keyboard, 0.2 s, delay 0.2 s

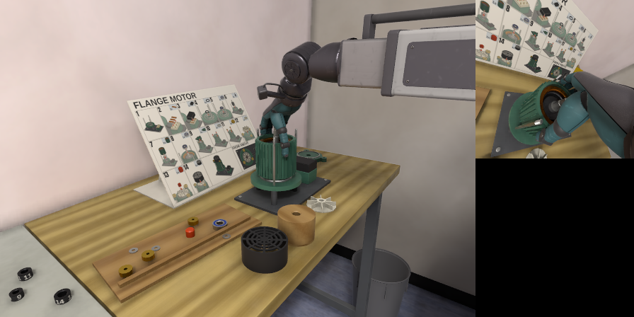R 87 228 746, 2 100 -1, -32 2 95, 93, tips 15 -6 123, 22 109 115, 5 106 122, -12 108 118, -28 101 98. Base. Camera 1194, -1 33 94, 100 4 0

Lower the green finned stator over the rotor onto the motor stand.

> f5 x9
